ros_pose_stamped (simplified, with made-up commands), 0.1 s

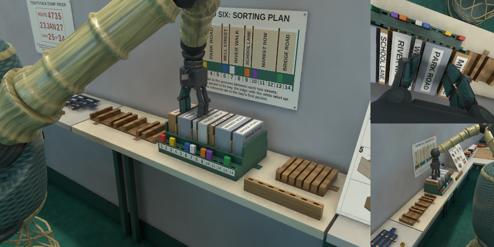R 681 -101 149, -1 0 -100, -29 96 0, 64. Base. Camera 46 -1018 585, 50 77 -40, 83 -55 -3
pose: {position: {x: 0.6811, y: -0.1006, z: 0.1491}, orientation: {x: 0.149, y: -0.989, z: 0.000, w: 0.005}}
gripper: {position: 0.0642}
base: {forward: 0.0000, left: 0.0000, turn_left: 0.000}

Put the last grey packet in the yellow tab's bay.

pose: {position: {x: 0.6813, y: -0.1009, z: 0.1509}, orientation: {x: 0.149, y: -0.989, z: 0.000, w: 0.005}}
gripper: {position: 0.0720}
base: {forward: 0.0001, left: 0.0000, turn_left: 0.000}
